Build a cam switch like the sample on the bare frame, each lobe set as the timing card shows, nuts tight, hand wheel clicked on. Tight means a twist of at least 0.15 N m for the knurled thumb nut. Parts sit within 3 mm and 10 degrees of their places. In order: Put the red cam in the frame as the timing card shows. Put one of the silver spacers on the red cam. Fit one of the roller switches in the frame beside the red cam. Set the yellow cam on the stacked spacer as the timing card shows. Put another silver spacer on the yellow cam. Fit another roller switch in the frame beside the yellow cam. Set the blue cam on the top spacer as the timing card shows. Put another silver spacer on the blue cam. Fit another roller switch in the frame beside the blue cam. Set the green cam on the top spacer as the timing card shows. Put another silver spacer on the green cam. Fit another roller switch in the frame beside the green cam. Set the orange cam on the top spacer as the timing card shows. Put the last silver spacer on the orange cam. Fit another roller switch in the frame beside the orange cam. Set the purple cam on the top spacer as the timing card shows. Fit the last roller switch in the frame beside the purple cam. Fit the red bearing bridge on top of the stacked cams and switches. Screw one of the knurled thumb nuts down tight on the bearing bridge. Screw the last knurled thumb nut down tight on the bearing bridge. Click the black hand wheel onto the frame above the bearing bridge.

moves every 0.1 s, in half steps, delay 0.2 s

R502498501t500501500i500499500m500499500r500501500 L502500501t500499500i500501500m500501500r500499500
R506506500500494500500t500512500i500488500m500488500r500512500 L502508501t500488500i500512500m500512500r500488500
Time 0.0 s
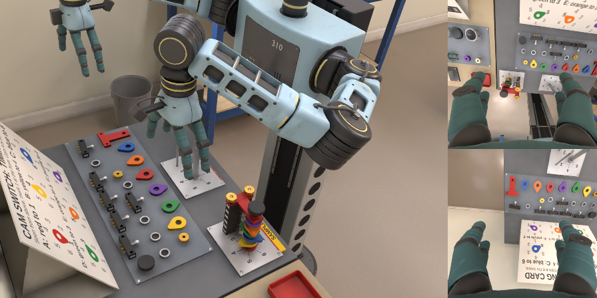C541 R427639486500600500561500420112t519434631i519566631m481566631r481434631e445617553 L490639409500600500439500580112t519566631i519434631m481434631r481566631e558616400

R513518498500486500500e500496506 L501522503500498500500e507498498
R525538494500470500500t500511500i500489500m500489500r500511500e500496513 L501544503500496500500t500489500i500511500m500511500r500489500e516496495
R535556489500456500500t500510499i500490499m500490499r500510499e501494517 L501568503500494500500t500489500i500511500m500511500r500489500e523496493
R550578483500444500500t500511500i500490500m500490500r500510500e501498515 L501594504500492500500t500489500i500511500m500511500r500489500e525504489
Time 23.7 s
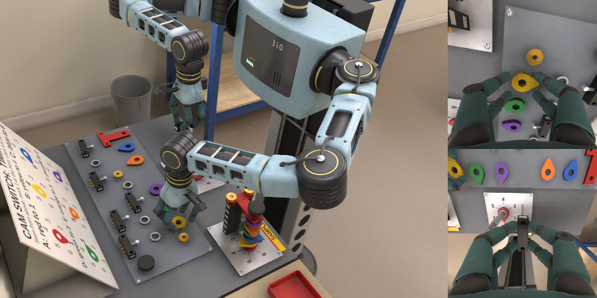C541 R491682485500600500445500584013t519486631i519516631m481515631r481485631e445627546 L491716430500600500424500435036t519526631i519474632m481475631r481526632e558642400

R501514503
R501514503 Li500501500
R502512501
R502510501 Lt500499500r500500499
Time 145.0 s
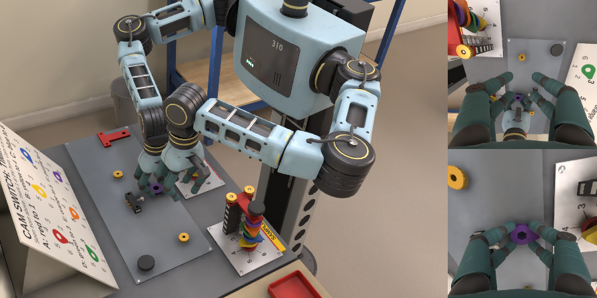C541 R474715458500600500591500541019t519482630i519517631m481518630r481482630e451646530 L492678422500600500417500445028t518522631i519478631m481478632r481522631e564629396

R526424517500472500500
R535410522500454500500
R544398525500436500500
R553390530500424500500
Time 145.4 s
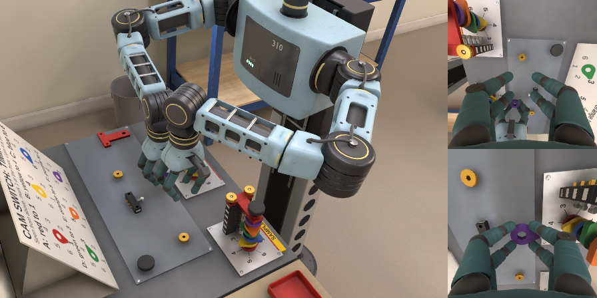C541 R479701460500600499583500556019t519482630i519517631m481518630r481482630e450641531 L492678422500600500417500445028t518522631i519478631m481478632r481522631e564629396

R558392534500418500500
R560404537502416501500
R561420537502414501500
R563448538502414501500
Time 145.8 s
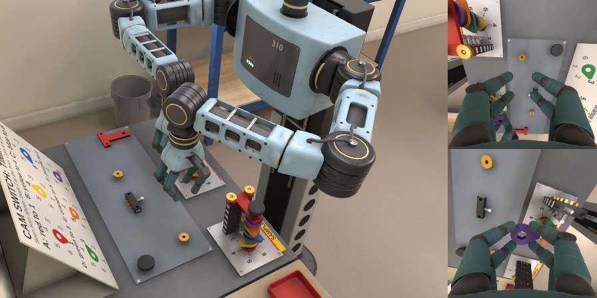C541 R488684466500600499549501587019t519482630i519517631m481518630r481482630e448633532 L492678422500600500417500445028t518522631i519478631m481478632r481522631e564629396

R565474538502418501500
R553496532503432499500
R539508523501450498500e502498494
R521510513501470498500e500498500
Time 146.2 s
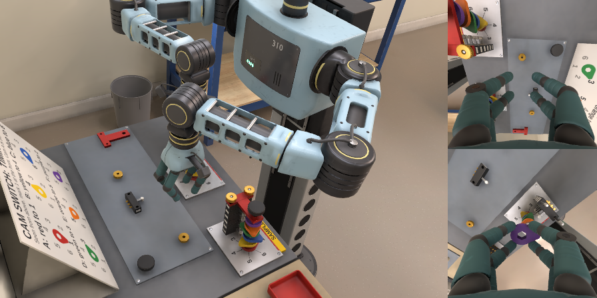C541 R497679471499600499511501599019t519482630i519517631m481518630r481482630e449630530 L492678422500600500417500445028t518522631i519478631m481478632r481522631e564629396

R510506508e500498500
Re500502500
Le497496501
hold
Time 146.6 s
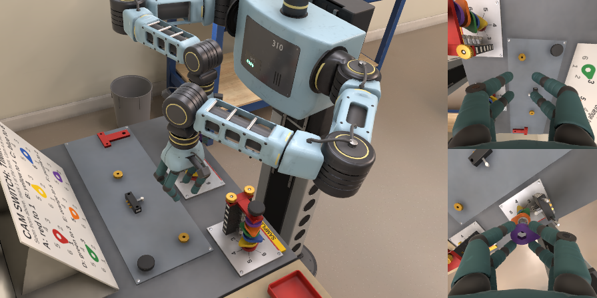C541 R499681472500600499498501600019t519482630i519517631m481518630r481482630e449630530 L492678422500600500417500445028t518522631i519478631m481478632r481522631e564629396

hold
hold
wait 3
R501504504500492500500 L491506510
R501510504500486500500 L479516518
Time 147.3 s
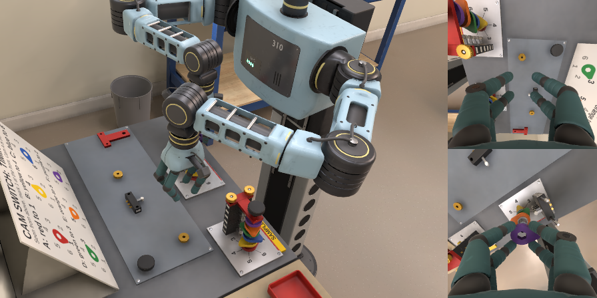C541 R499681472500600500498500600019t519482630i519517631m481518630r481482630e449630530 L492678422499600500417500445028t518522631i519478631m481478632r481522631e564629396

R501518504500486500500 L460532531
R499526504 L446546543
R501530504 L427560554
R501530504 L415572565
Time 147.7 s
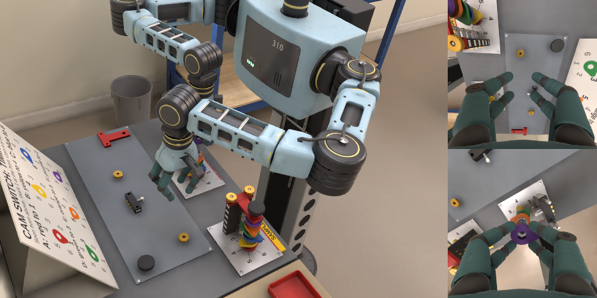C541 R499684473500600500491500600019t519482630i519517631m481518630r481482630e449631530 L485684427500600500417500445028t518522631i519478631m481478632r481522631e558631399

R501526503 L409578571
R501520503 L409582571
R502514501 L418578563
R502510501 L431570555
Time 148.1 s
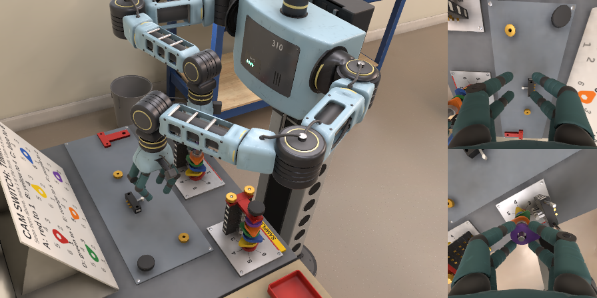C541 R499688473500600500491500600019t519482630i519517631m481518630r481482630e449633531 L470697438501600500416501445028t518522631i519478631m481478632r481522631e542636408

R502508501 L451556541
R502508501 L468540527
L485524514
hold
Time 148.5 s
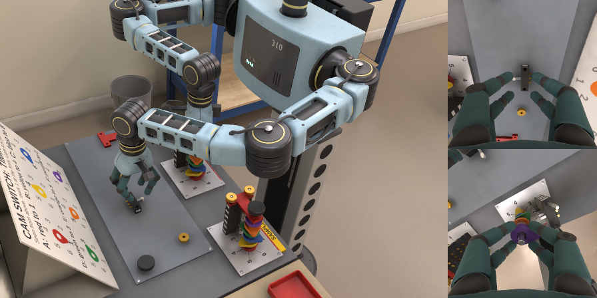C541 R499690473501600500491500600019t519482630i519517631m481518630r481482630e449634531 L462705444501600500416501445028t518522631i519478631m481478632r481522631e533641418

hold
R501500503
Rt500501500i501497499m501497500r501503500
Ri501498499m501498500r501502500
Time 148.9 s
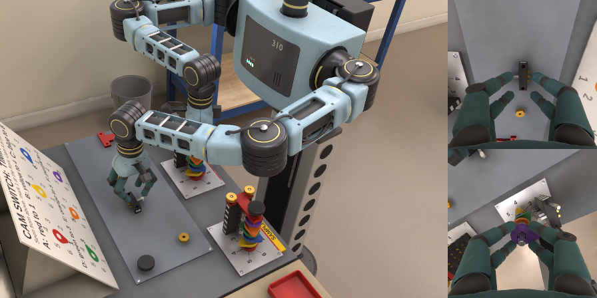C541 R499690473501600500491500600019t519482630i519517631m481518630r481482630e449634531 L461707444500600500416500445028t518522631i519478631m481478632r481522631e533642419

Ri501498499m501498500r501502500
Ri501498499m501497499r501503499
Ri501498499m501497499r501503499
hold
hold
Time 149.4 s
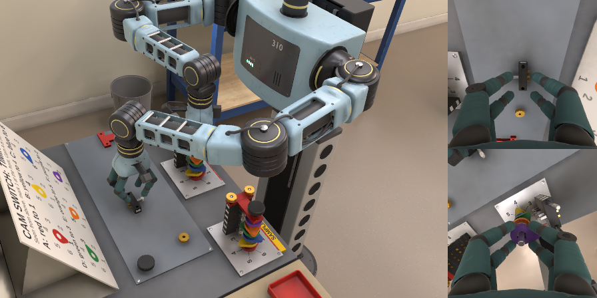C541 R499690473501600500491500600020t519481631i519517630m481518631r481481631e449634531 L461707444499600500416500445028t518522631i519478631m481478632r481522631e533642418

R502506501 L499506502
R502510501 L499512502500498500500
R502514501 L500518500
R501512503 L500522500
R501508503 L500524500
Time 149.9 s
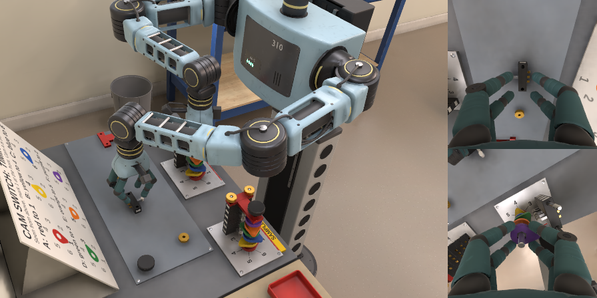C541 R499691473500600500491500600020t519481631i519517630m481518631r481481631e449635531 L461708444500600500417500444028t518522631i519478631m481478632r481522631e532642419

L502526501500500500500
L501524503
L501520503
L502514501
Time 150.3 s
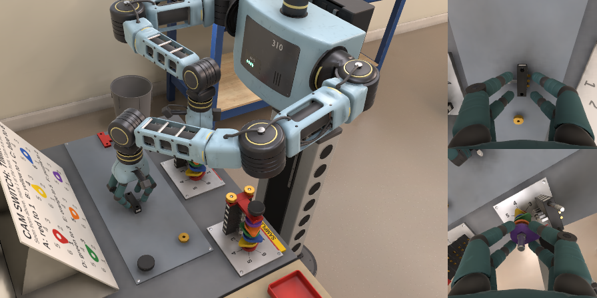C541 R499692473500600500491500600020t519481631i519517630m481518631r481481631e449635531 L460713444500600500417500444028t518522631i519478631m481478632r481522631e532644420

L502506501
hold
hold
R500498500i501499499m501498499r501503499 L502500501t500494500i500506500m500506500r500495500
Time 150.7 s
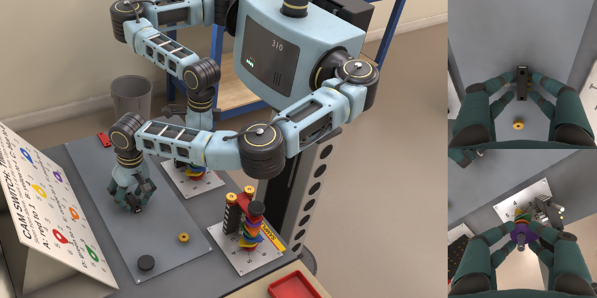C541 R499692473501600500491500600020t519481631i519517630m481518631r481481631e449635531 L460715444500600500417500444028t518522631i519478631m481478632r481522631e532645420

R500494500t500501500i500499500m500499500r500501500 L502502501
R502484501t500499500i500501500m500501500r500499500 Lt500494500i500506500m500506500r500495500
R501470503t500496500i500503500m500503500r500496500 L501502503t500494500i500506500m500506500r500495500
R501448503t500496500i500504500m500504500r500496500 Lt500494500i500506500m500506500r500495500
R499434504499498502500 Lt500499500i500501500m500501500r500497500
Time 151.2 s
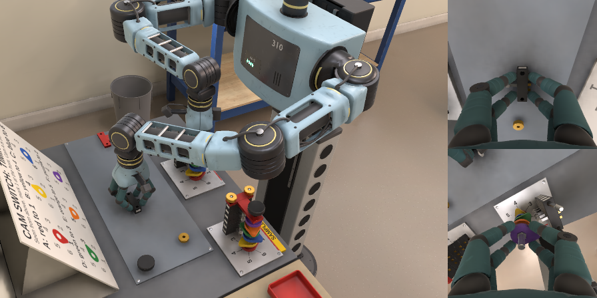C541 R499689473501600500491500600024t519479631i519519630m481520631r481479631e449634531 L460715444500600500417500444015t518515632i519484632m481484632r481516631e532645420

R486438510500486500500t500498500i500503500m500503500r500498500 L502500501t500496498i500506497m500506497r500495498
R465452522500472500500i500502501m500502500 Lt500493497i500512495m500511495r500490496
R439472537500450500500i500502501m500502500r500499500 Lt500493497m500512495
R418486551501432503500r500499500 L502498501
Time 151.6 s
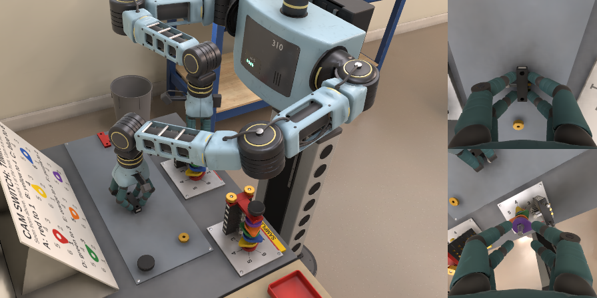C541 R497681474500600499484501599029t519477631i519522630m481523631r481477631e448630533 L460715444500600500417500444014t518515631i519485631m481485631r481515631e532645421

R402500562501418503500 L503490503
R393512568502412501500 L504480506
R393526568502410501500 L510466509
R393538568501410503500 L514454515500502500500
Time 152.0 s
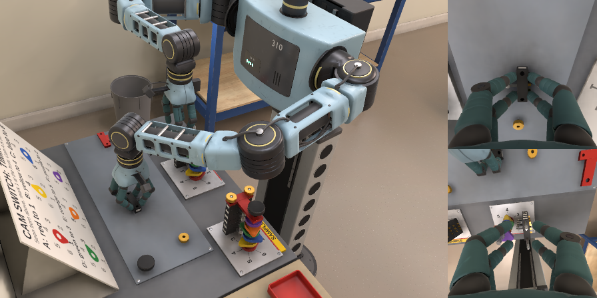C541 R479680484501600499440501580031t519476631i519524631m481524631r481476631e444630550 L461713444500600500417500444013t518515631i519485631m481485631r481515631e532645420

R396548567501410503500 L523440526501514498500
R398556565501410503500 L532428538501532498500
R399562564501410503500 L542416552501554498500
R402566562501410503500 L549408562500574500500
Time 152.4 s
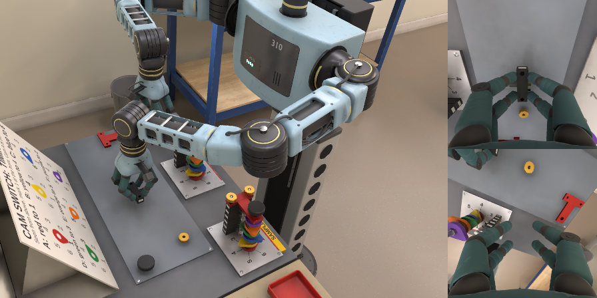C541 R461688495501600500408501540031t519476631i519524631m481524631r481476631e445633568 L464703449500600500412500453013t518515631i519485631m481485631r481515631e533641418

R404570561499410502500 L557406569500588500500
R410570557499408502500 L562406575501594498500
R422566550499410502500 L566410581501596498500
R436560540501412503500 L569418586501596498500
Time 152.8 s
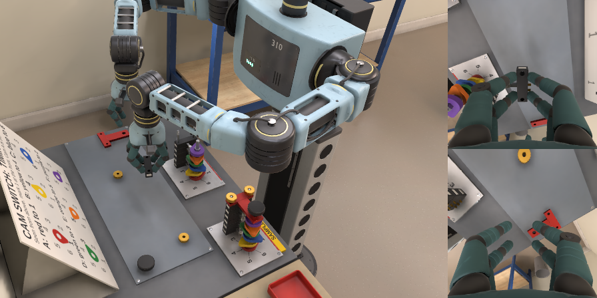C541 R447699504501600500400501495031t519476631i519524631m481524631r481476631e449636580 L471690459499600500400499493013t518515631i519485631m481485631r481515631e534634415

R455548527501428503500e504500512 L573434592501596498500
R473536518499446502500e503502505 L576450595501596498500
R487520508499468502500e500500500 L572472589501594498500
L563488578501592498500
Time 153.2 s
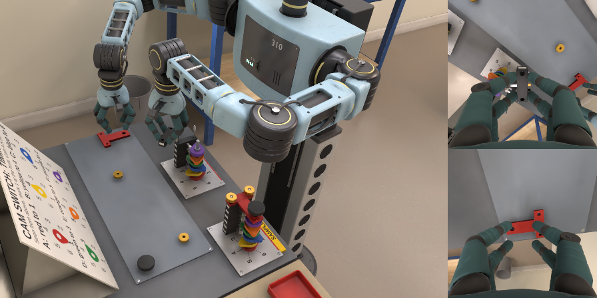C541 R438708509501600500411501454031t519476631i519524631m481524631r481476631e450637583 L482678474499600500411499546013t518515631i519485631m481485631r481515631e533629417

L548500558501576498500
L535506541501558498500
L522506522501534498500
hold
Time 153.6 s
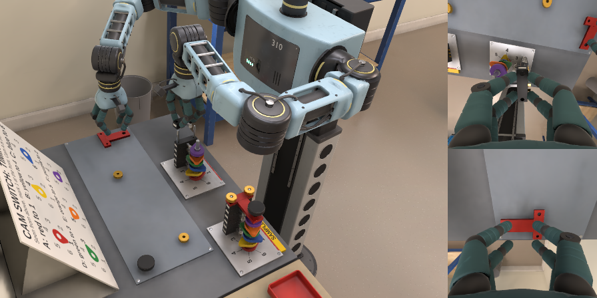C541 R437709510500600500415500448031t519476631i519524631m481524631r481476631e450637583 L491678486500600499443500582013t518515631i519485631m481485631r481515631e530629420

hold
hold
L502498501502500501500
hold
